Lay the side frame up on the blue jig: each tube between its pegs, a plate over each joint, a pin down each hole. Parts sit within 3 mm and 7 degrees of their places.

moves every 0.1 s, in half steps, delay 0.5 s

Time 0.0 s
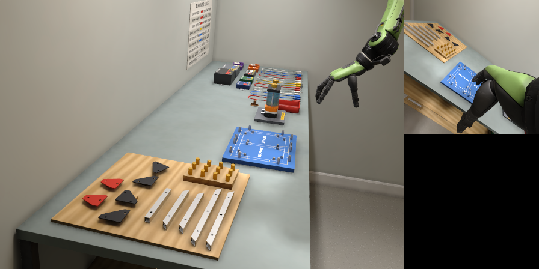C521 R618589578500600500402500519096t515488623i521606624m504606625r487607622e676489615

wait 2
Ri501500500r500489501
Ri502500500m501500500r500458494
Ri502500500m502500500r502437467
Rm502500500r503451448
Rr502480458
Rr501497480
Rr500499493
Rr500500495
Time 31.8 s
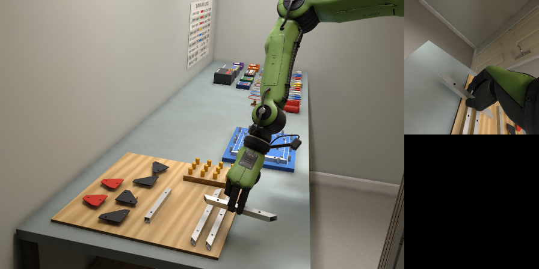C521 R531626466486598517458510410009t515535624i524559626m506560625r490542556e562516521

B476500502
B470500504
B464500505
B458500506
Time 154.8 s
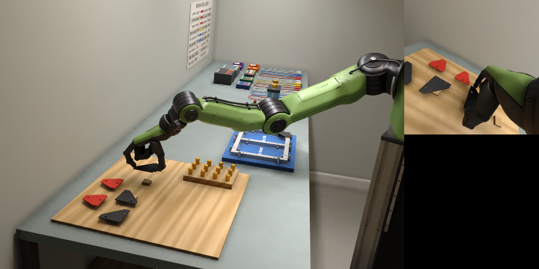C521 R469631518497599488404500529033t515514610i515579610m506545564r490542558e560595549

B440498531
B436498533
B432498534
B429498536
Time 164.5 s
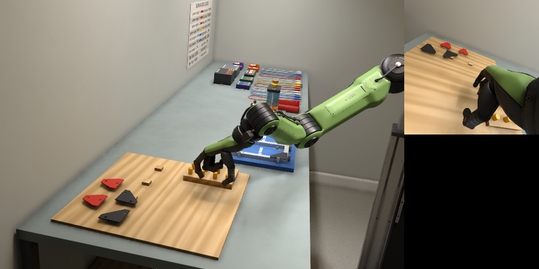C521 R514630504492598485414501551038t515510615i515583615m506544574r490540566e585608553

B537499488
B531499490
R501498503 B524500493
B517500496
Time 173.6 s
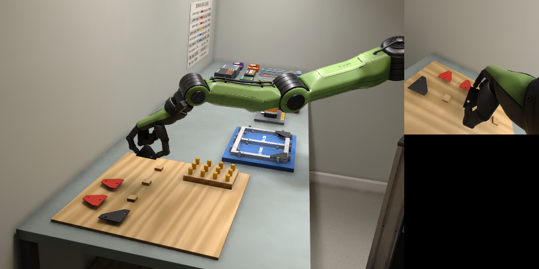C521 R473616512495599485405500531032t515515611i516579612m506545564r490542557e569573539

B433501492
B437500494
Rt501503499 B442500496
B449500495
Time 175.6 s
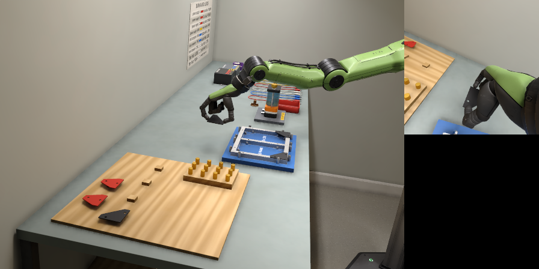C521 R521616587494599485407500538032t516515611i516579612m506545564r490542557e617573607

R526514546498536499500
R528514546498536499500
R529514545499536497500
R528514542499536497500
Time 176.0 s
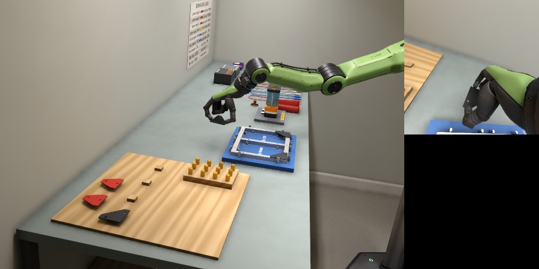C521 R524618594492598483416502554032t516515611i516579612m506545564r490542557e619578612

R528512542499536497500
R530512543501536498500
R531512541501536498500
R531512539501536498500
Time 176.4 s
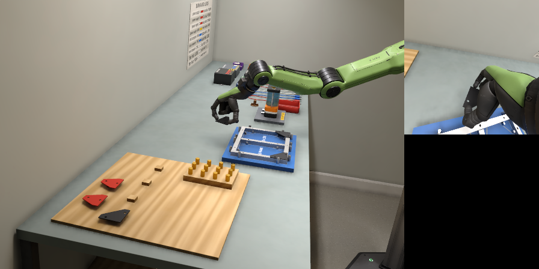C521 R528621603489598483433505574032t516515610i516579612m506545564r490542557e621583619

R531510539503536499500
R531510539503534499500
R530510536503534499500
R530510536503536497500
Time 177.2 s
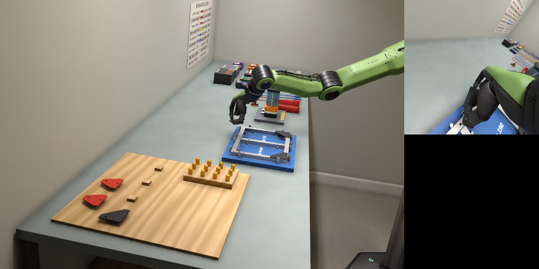C521 R540626621483598491478506597032t516515610i516579612m506545564r490542557e623587627

R518516520503520499500
R512514512503514499500
R508510506
hold
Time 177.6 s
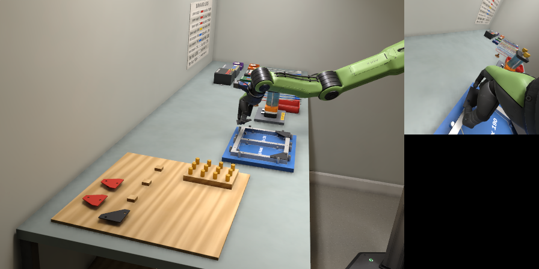C521 R546629628483598497504504600032t516515610i516579612m506545564r490542557e624588629

R502500501500500500500
hold
hold
hold
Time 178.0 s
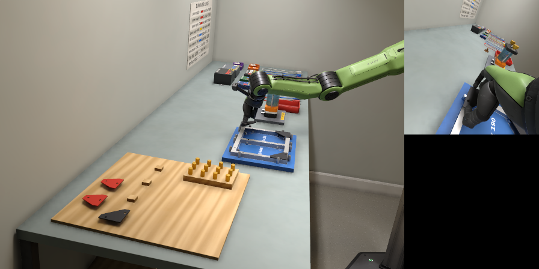C521 R550632633484599502520501598032t516515610i516579612m506545564r490542557e624588629

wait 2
R502506501500502500500
R504512502
R503518499500502500500
R503520499
R500514500
R500508500
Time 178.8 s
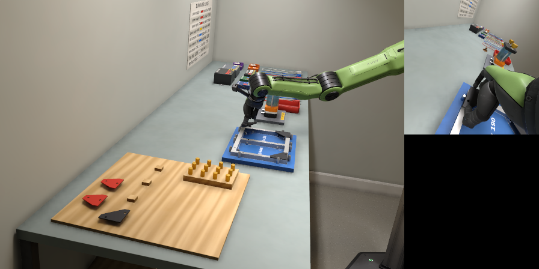C521 R551633633484599503521501598032t516515610i516579612m506545564r490542557e624588629

hold
hold
hold
hold
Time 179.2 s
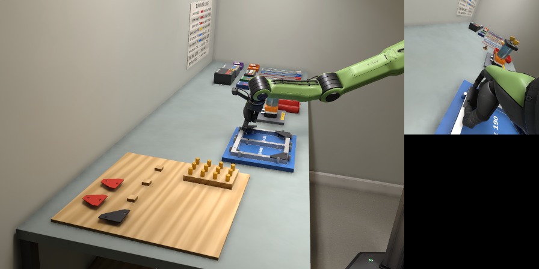C521 R551637633484599503522501597032t516515610i516579612m506545564r490542557e624589629

hold
R500496500
R498492499t500501500i500499500
R498484499t500500501i500500501
R500478500t500498503i500502503
R500472500t500497504i500502504
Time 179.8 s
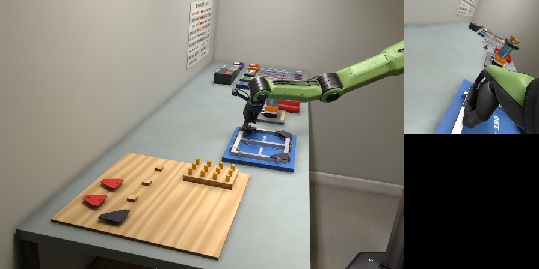C521 R551637633484599503522501598032t516514610i516579612m506545564r490542557e625590629

R501470498i500503503m500499504r500499503
R501478498t499498501m500500506r500499505
Ri499502500m500500506r500498506
Rm500499505r500499505
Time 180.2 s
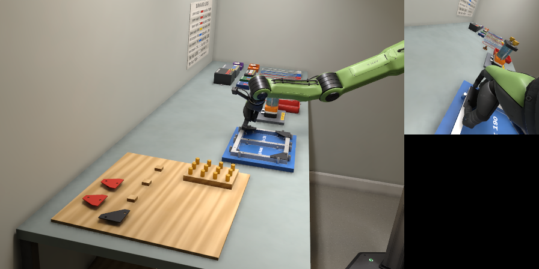C521 R551635633484599503522501598033t516514611i516579612m506545564r490542557e624589629

Rt500499500m500499504r500499504
B500500501
B500500509
B500500522
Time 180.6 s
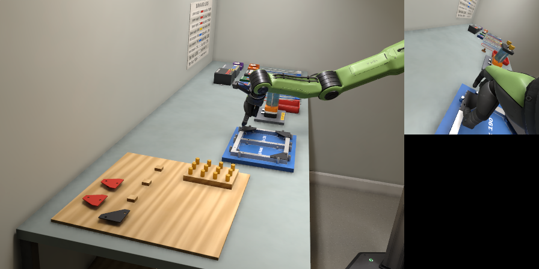C521 R551630633484599503522501597037t515511614i516583616m506544569r490541561e624588629

R501500498 B500500531
B500500524
B502500510
R500500504 B508500500
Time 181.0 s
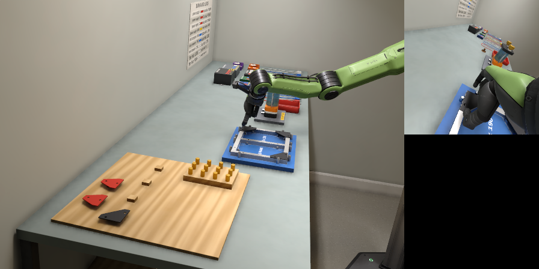C521 R551630633484599503522501598038t515510614i515584616m506543574r490540566e624588629

B517500498
B526500498
B535500499
B543500499
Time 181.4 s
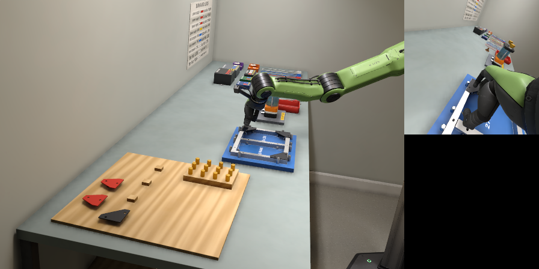C521 R550630619484599502515500599038t515510614i515584616m506543574r490540566e622588621

B551500499
B557500499
B562500499
B566500499
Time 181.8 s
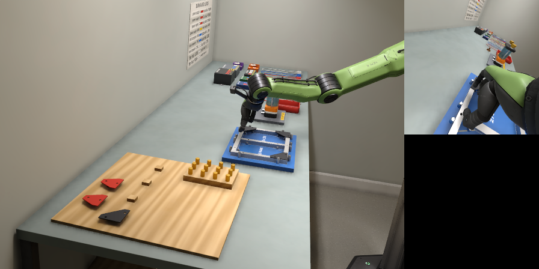C521 R545630615484599502516501599038t515510614i515584616m506543574r490540566e619588617

B570500498
B572500498
B573500498
B573500498
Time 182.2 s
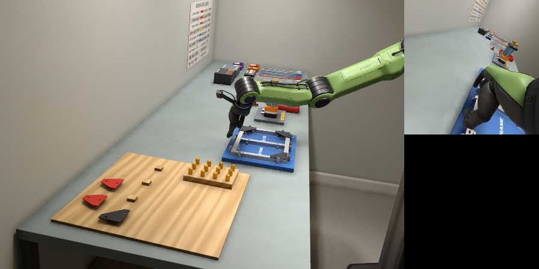C521 R532630598484599502516501599038t515510614i515584616m506543574r490540566e607588601

B573500498
B570500498
B566500499
B561500499
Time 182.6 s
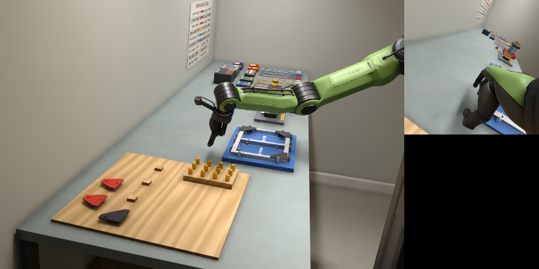C521 R515630575484599502516501599038t515510614i515584616m506543574r490540566e590588578

R502498501500500500500 B556500499
B550500499
R502498501 B542500499
B534500499
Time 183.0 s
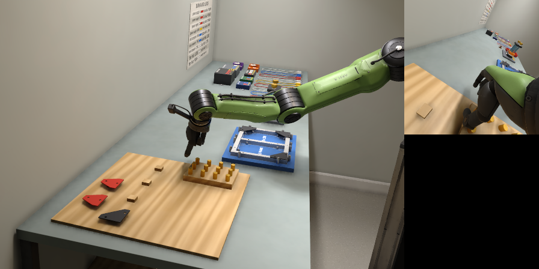C521 R497630552484599502517500599038t515510614i515584616m506543574r490540566e572588555

B525500499
B516500500
hold
hold
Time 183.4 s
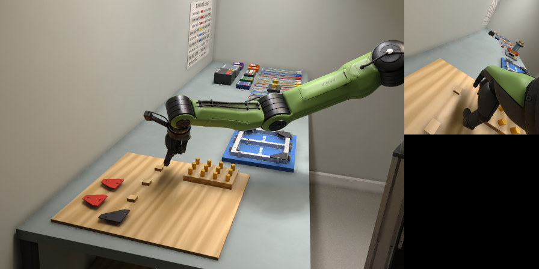C521 R483630534484599502517500599038t515510614i515584616m506543574r490540566e557588536

hold
R498498495498494499500t500502500i501498500 B501500500
R490498483498486499500t500507499i501493499m500500499r500500499
R484496472496476500500t500502500i500498500m500500501r500501500
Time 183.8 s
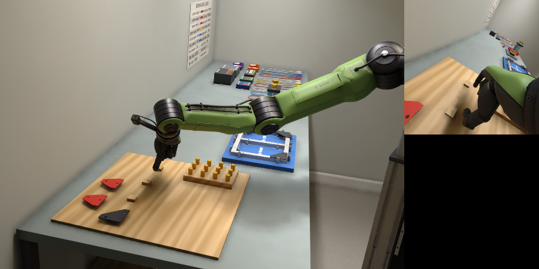C521 R478630527484599503517500598038t515510614i515584616m506543574r490540566e551588527

R482494466496470500500t500506499i500494499m500500498r500501498
R479490463496466500500t501511498i501490498m500500497r500500497
R476490458494464500500t501513498i502487497r500500497
R474490454496462500500t500494498i500507498m500500502r500499502
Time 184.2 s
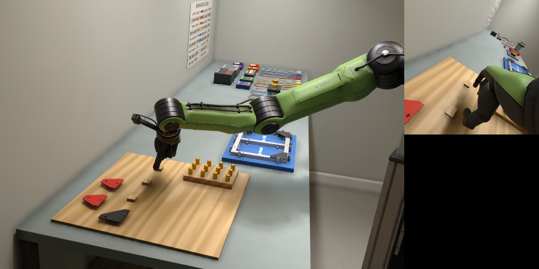C521 R477630527484599501515501599037t515511614i515583616m506543574r490540566e550588527

R474490452496462500500t499493500i499507500m500500502r500500502
R474490452496462500500t500492497i499508496m500500503r500500503
R474490452496462500500t499495499i499504499
R475490451497462501500t500496500m500500501
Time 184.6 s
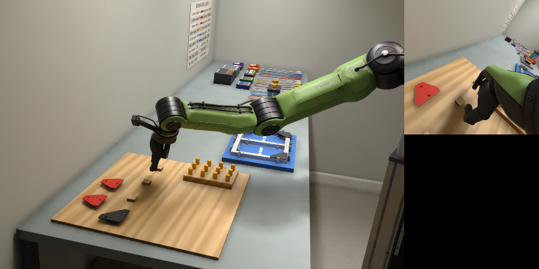C521 R473629519485599495493504600022t516521613i516572614m506544571r490541563e550588526

R476490449497462503500
R475488446498462504500
R475488446498462504500
R477488445499462502500
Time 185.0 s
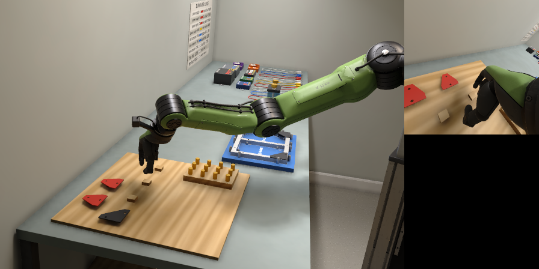C521 R468627509488598488466507594030t515516611i516578611m506543574r490540565e550588523

R478488443499462502500
R478488443501462503500
R479488441500462504500
R480488440500462504500
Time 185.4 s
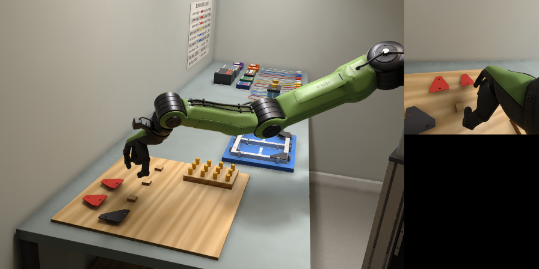C521 R463625499490598484441508581035t515512611i515581612m506543574r490540566e549587519

R480486438502462505500
R483486437502462505500
R484486439502464505500
R487488447502470505500
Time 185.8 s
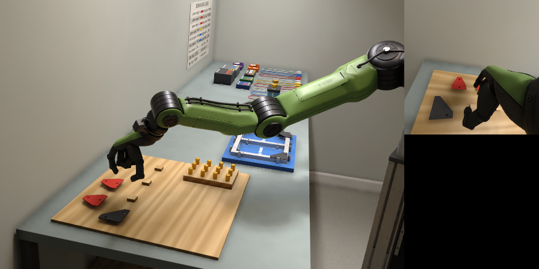C521 R458622487494598482422506562035t515512612i515581612m506543574r490540566e548584513

R492490462502478505500
R496496479
hold
hold
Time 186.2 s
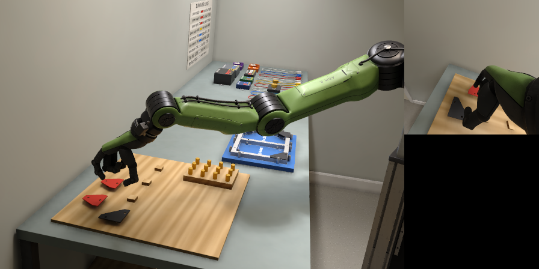C521 R454620474496598482408503538035t515512612i515581612m506543574r490540566e548580505

R500498500500500500500
hold
R500500500
R499510502e500510500
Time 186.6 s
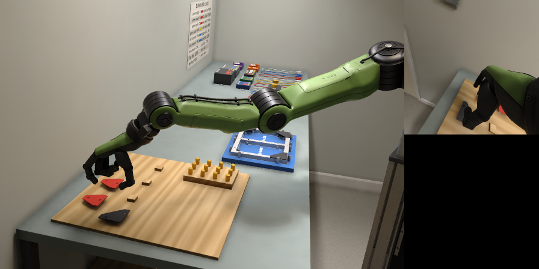C521 R453618467496598483403500526035t515512612i515581612m506543574r490540566e547576500

R500524500e500526500
R502542501e502542501
R500552500e502546501
R500556500e500548500
R500548500e500546500
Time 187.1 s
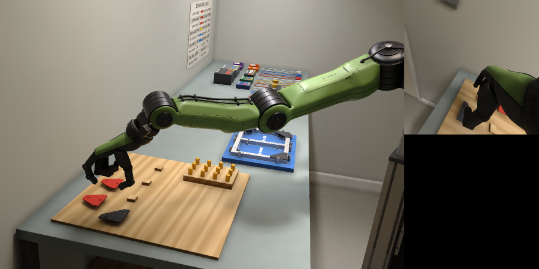C521 R453618467496598483403500526035t515512612i515581612m506543574r490540566e547575500

R500544500e500544500
R500534500e500542500
R500518500e499532502
Re499512502
